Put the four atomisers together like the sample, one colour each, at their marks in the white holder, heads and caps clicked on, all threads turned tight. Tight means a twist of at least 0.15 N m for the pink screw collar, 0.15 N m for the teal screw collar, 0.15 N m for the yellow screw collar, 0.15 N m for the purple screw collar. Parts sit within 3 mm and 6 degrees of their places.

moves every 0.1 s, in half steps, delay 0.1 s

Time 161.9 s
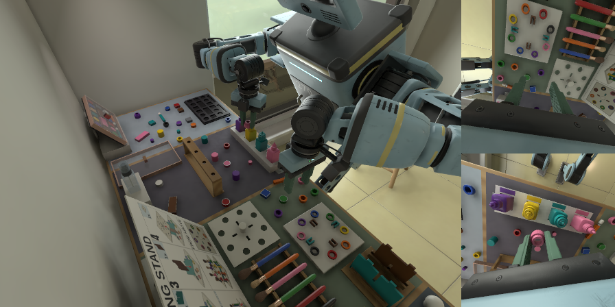C543 R514634429499600500593501463026e472592492 L538625353500600500415500448048e608569319

R554488450498424499500e522484433
R554488452500424500500e522460438
R554490452500426500500e526464439
R553496456500428500500e530486440
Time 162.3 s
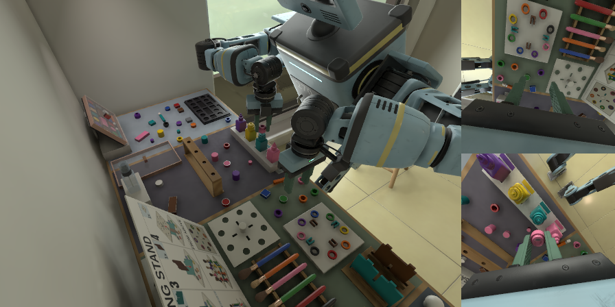C543 R524632420499600500599501513026e475588481 L538625353500600500415500448048e608569319

R546506460501436498500e531502446
R530516473500458500500
R516522486498478499500
R505516495498490499500
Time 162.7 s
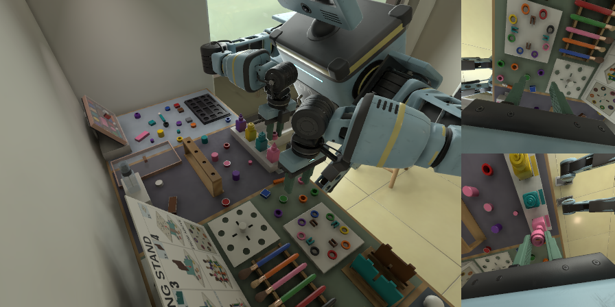C543 R532634412499600500586501550026e481586470 L539625353500600500415500448048e608569319

R501506498
hold
hold
hold
R500506500
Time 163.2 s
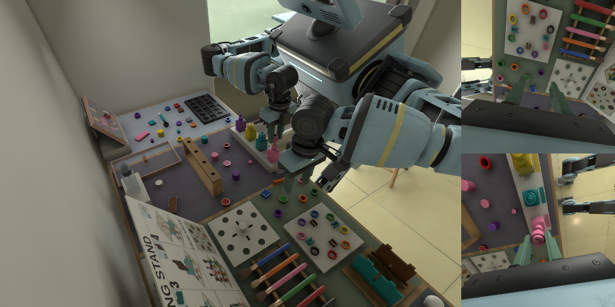C543 R533636412500600500585501553026e482588469 L539625353500600500415500448048e608569319

R501514498
R502520499
R502524499
R500524500
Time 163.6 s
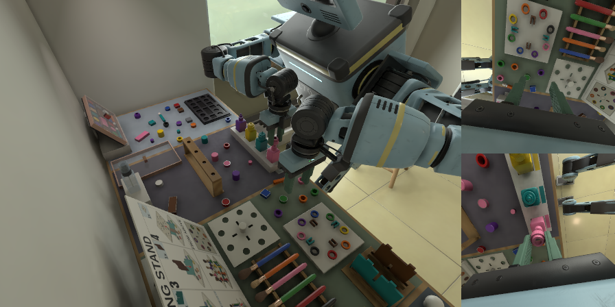C543 R533639412500600500585501552026e482589469 L539625353500600500415500448048e608569319

R498520499
R500518500
R500516500
R500510500
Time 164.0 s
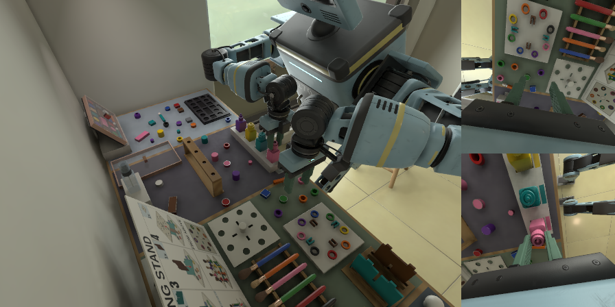C543 R533643412500600500585500552026e482592469 L538625353500600500415500448048e608569319

R498508499500508500500
R498508499500546500500
R498508499500586500500
R500508500500606500500
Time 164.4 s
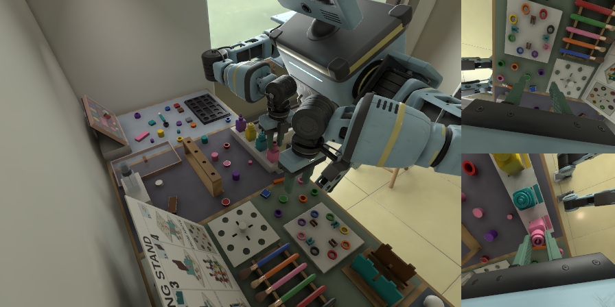C543 R533643411500600500595500532026e482593469 L539625353500600500415500448048e608569319

R500508500502610501500e503506497
R500508500502612501500e500504500
R500508500500610500500
R499508502500610500500
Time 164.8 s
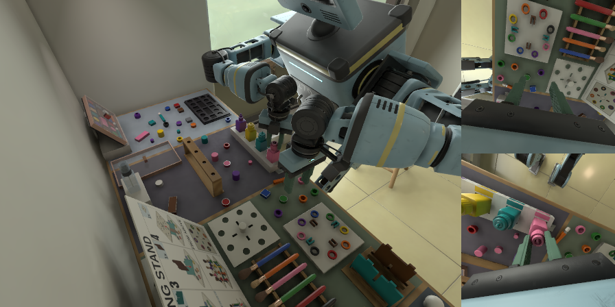C543 R533643411499600500588501453026e482593469 L539625353500600500415500448048e608569319

R499508502500612500500
R500508500501612498500
R502508501502610499500
R502508501501610498500e502510501
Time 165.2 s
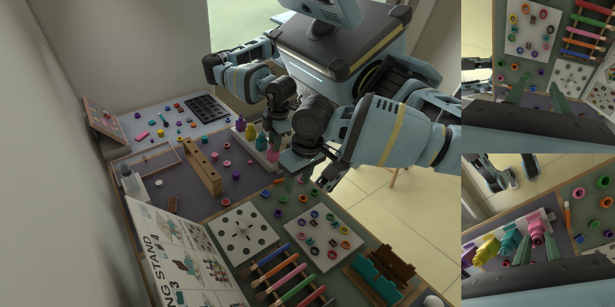C543 R533643412500600500525500403026e482596469 L539625353500600500415500448048e608569319

R502508501500612500500
R502508501501612498500
R500508500501612498500
R501508498501612498500
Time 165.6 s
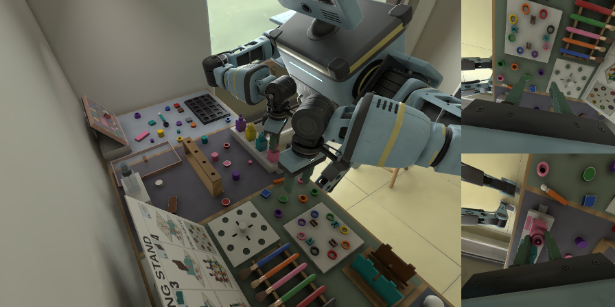C543 R533643412500600500446500416026e483598469 L539625353500600500415500448048e608569319

R501508498500610500500
R502508499500610500500e498494501
R501508498500612500500e496482501
R501508498500612500500e498494501
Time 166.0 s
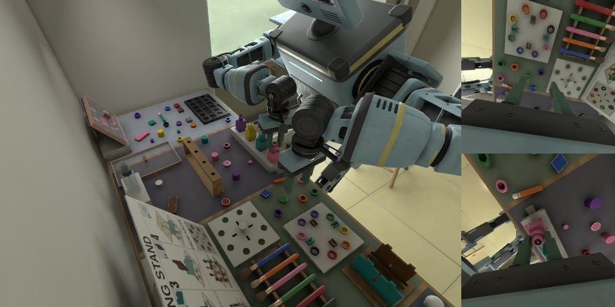C543 R533644412500600500402500482026e483599469 L539625353500600500415500448048e608569319

R501508498498612499500e499508502
R501508498498610499500e502510501
R499508498498610499500
R499508498500610500500
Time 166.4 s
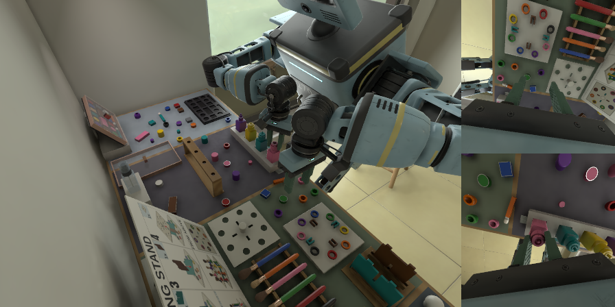C543 R533644412500600500427500568026e483599469 L539625353500600500415500448048e608569319

R499508498500612500500e502512501
R499508498498612499500e498490501
R499508498498610499500e495484503
R499508498500612500500
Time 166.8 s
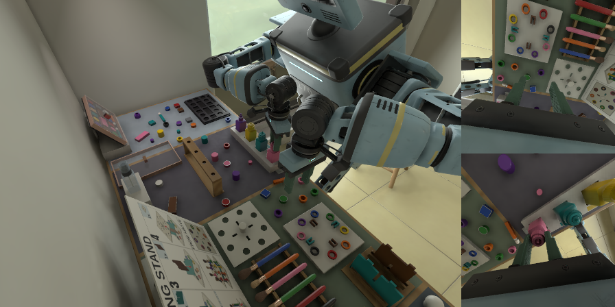C543 R533644412500600500500500600026e482598469 L539625353500600500415500448048e608569319

R499508498500604500500
R498508499499564502500
R498508499499526502500
R498508499500506500500
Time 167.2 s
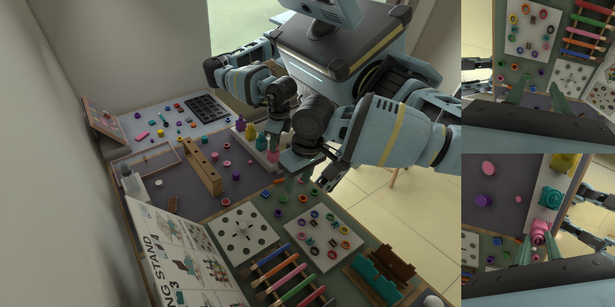C543 R533644412500600500547501588026e483599469 L539625353500600500415500448048e608569319

hold
R498508499500500500510
hold
hold
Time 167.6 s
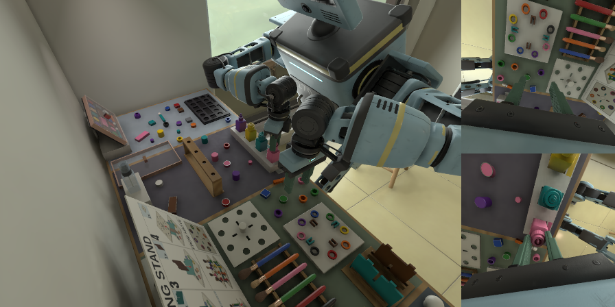C543 R533644411500600500548500588035e483599469 L539625353500600500415500448048e608569319

hold
R500500500500492500500
R500498500500452500500
R500498500500408500500
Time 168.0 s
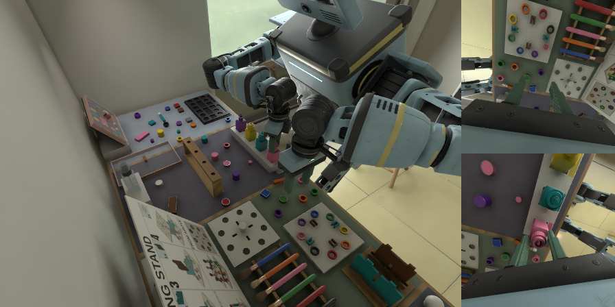C543 R533645411500600500542500591036e483600469 L539625353500600500415500448048e608569319

R500498500500390500500e495484503
R500498500500386500500
R500498500500384500500
R500500500500384500500
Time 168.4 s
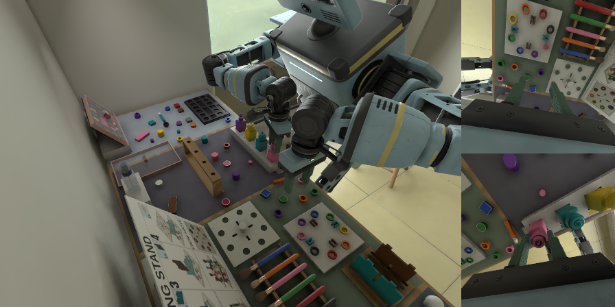C543 R533644411500600500462500592036e482597469 L539625353500600500415500448048e608569319

R500500500500384500500e498484499
R500498500500384500500
R500498500500384500500
R500498500500384500500
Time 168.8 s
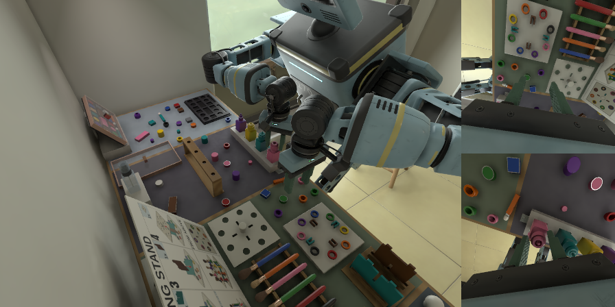C543 R533644411500600500405500530036e482595469 L539625353500600500415500448048e608569319

R500498500500384500500
R500500500500386500500e498488501
R500500500500386500500
R500500500500384500500
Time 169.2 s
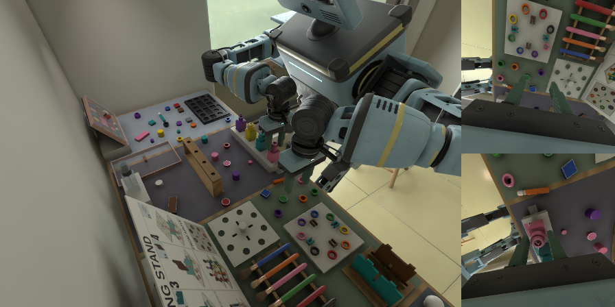C543 R533644411500600500415500447036e482593469 L538625353500600500415500448048e608569319

R500500500500384500500
R500500500500386500500
R500500500500384500500e501488498
R500500500500384500500
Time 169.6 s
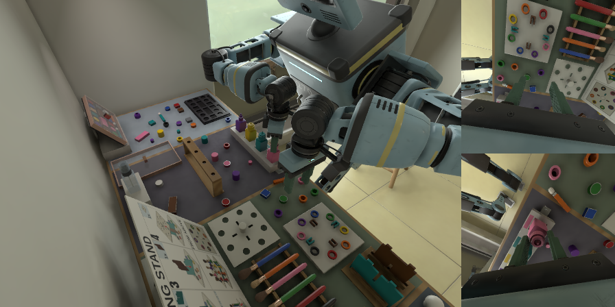C543 R533644412500600500486500401036e482592469 L538625353500600500415500448048e608569319

R500500500500384500500
R500500500500384500500
R500500500500384500500e497492503
R500500500498392499500
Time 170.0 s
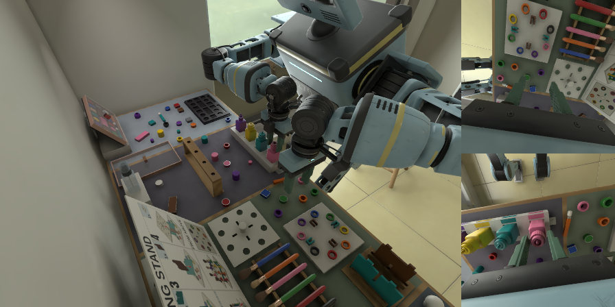C543 R533644412500600500567500426036e482591469 L538625353500600500415500448048e608569319

R500500500500432500500
R500500500500476500483
hold
hold
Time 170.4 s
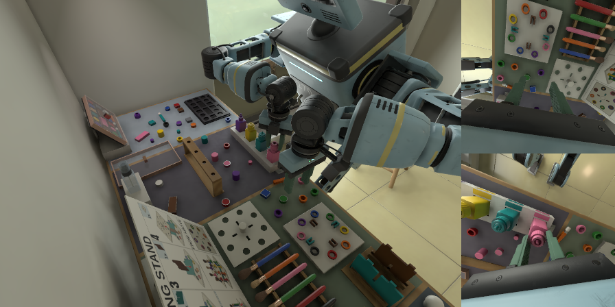C543 R533644411500600500591500459027e482590469 L539625353500600500415500448048e608569319

R500500500500500500500
R500500500500508500500
R500500500500548500500
R500500500500592500490
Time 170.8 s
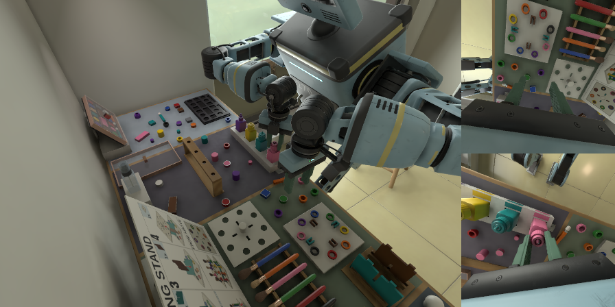C543 R533644412500600500588500453026e482590469 L539625353500600500415500448048e608569319

R500502500500612500500e500502500
R500502500500616500500
R500502500500616500500
R501502498500616500500
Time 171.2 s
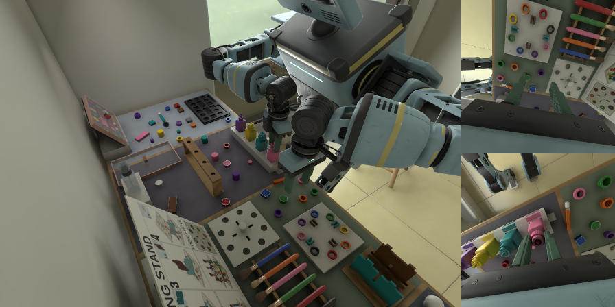C543 R533644412500600500525500403026e482591469 L539625353500600500415500448048e608569319

R501502498500618500500e500504500
R501502498500616500500
R501502498498614499500
R501502498498616499500
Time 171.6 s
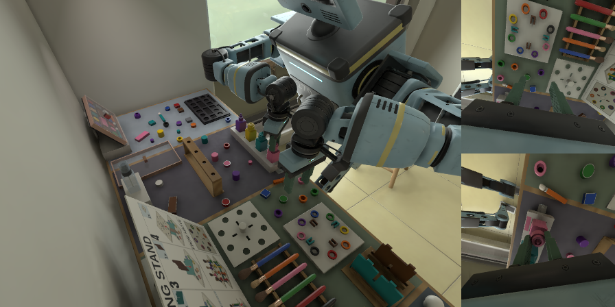C543 R533644412499600500434500425026e482593469 L539625353500600500415500448048e608569319

R500502500498616499500e499506502
R501502498500616500500
R501502498500618500500
R501502498500616500500
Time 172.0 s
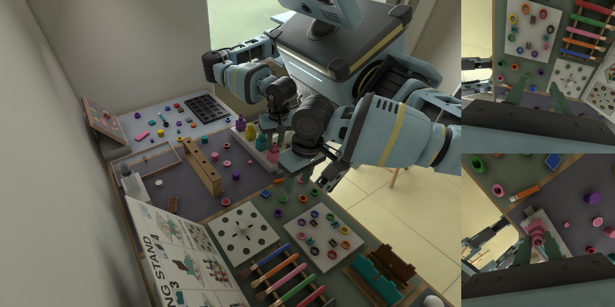C543 R533644412500600501400500492026e482594469 L539625353500600500415500448048e608569319

R500502500498616499500e499508502
R500502500498616499500
R498502499500616500500
R499502498500616500500
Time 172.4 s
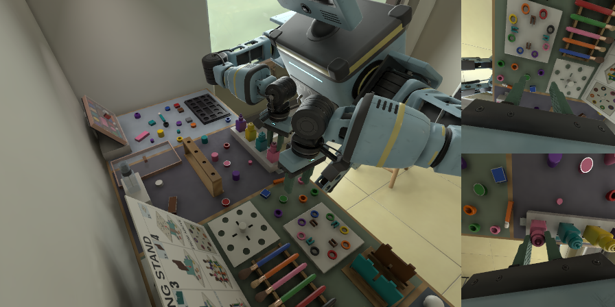C543 R533644412500600500430500571026e482596469 L539625353500600500415500448048e608570319

R498502499499616502500e502508501
R498504499499616502500
R498504499500616500500
R498504499500608500500
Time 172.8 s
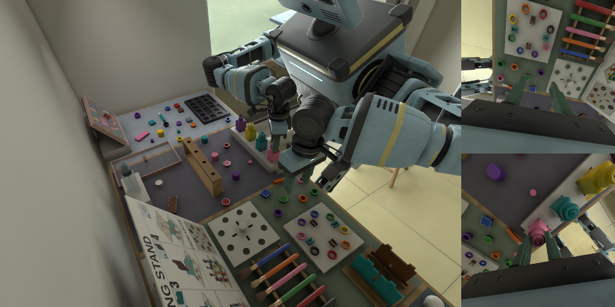C543 R533644412500600500510500600026e483598469 L539625353500600500415500448048e608569319

R498504499499568502500e500502500
R498502499499524502500
hold
hold
